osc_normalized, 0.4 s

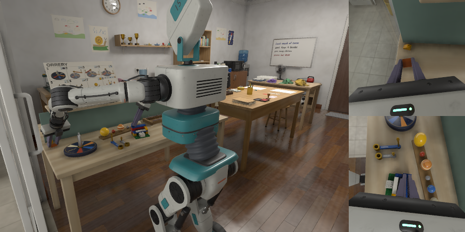R 484 77 73, 10 46 -88, 98 -20 0, 6. L 624 529 23, 57 13 -81, 22 -98 0, 31. Base. Camera -613 667 517, 73 -62 -30, -65 -76 0

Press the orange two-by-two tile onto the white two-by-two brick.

[0.007, -0.016, 0.151, 0.013, -0.001, -0.011, 0.88, -0.073, -0.167, 0.434, 0.003, 0.004, -0.040, 0.98, 0.000, 0.000, 0.000]
